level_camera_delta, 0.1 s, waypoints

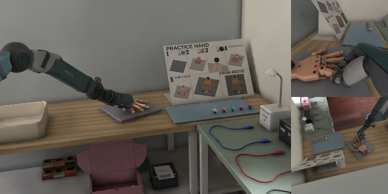R -128 546 1477, -6 71 70, 100 1 8, 3, tips 16 33 124, 16 58 126, 7 45 62. Base. Camera 591, -2 32 95, 100 6 0

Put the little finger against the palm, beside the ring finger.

R500504500501500500497t502513496i502486495m500500500 B500500500
